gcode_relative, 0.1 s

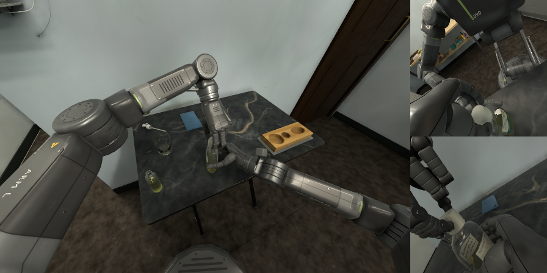R 479 -45 68, 0 95 -32, 100 0 1, 72, tips 16 3 124, 21 89 125, 4 91 125, -13 92 122, -28 87 109. L 477 -47 159, 1 0 -100, 91 40 0, 34, tips 19 -21 125, 24 -71 125, 6 -69 125, -10 -43 56, -22 -42 51. Base. Head -3 37. Camera 166 -6 510, 69 -4 -72, -5 -100 1

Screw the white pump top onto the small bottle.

T1 G91 G1 X-0.1 Y-5.6 Z0.7 A0.0 B-0.2 C0.0 S96.0
T1 M100 (thumb) -0.1 -3.8 -0.4
T1 M100 (index) 0.0 4.2 -0.4
T1 M100 (middle) 0.0 4.1 0.0
T1 M100 (ring) 0.0 2.2 0.0
T1 M100 (little) -0.5 4.1 -1.7
T2 G91 G1 X4.8 Y6.3 Z13.4 A0.0 B0.0 C3.0 S59.5
T2 M100 (thumb) -0.4 3.1 0.0
T2 M100 (index) 0.0 -3.6 0.0
T2 M100 (middle) 0.0 -3.1 0.0
T2 M100 (ring) 0.0 0.7 1.7
